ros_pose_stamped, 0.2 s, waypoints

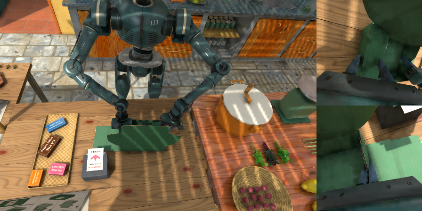R 533 -72 22, 51 2 -86, 4 -100 0, 3. L 500 160 75, 26 -34 -90, 6 -93 37, 51. Base. Camera 991 22 1023, -57 10 -81, 0 99 12
right_pose: {position: {x: 0.5330, y: -0.0716, z: 0.0223}, orientation: {x: -0.965, y: -0.021, z: -0.262, w: 0.006}}
right_gripper: {position: 0.0026}
left_pose: {position: {x: 0.5004, y: 0.1600, z: 0.0753}, orientation: {x: 0.974, y: 0.054, z: 0.125, w: 0.183}}
left_gripper: {position: 0.0509}
base: {forward: 0.0000, left: 0.0000, turn_left: 0.000}

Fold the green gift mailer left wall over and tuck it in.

right_pose: {position: {x: 0.5322, y: -0.0725, z: 0.0191}, orientation: {x: -0.965, y: -0.021, z: -0.261, w: 0.007}}
right_gripper: {position: 0.0001}
left_pose: {position: {x: 0.5002, y: 0.1573, z: 0.0677}, orientation: {x: 0.983, y: 0.047, z: 0.125, w: 0.127}}
left_gripper: {position: 0.0479}
base: {forward: -0.0002, left: -0.0006, turn_left: 0.000}
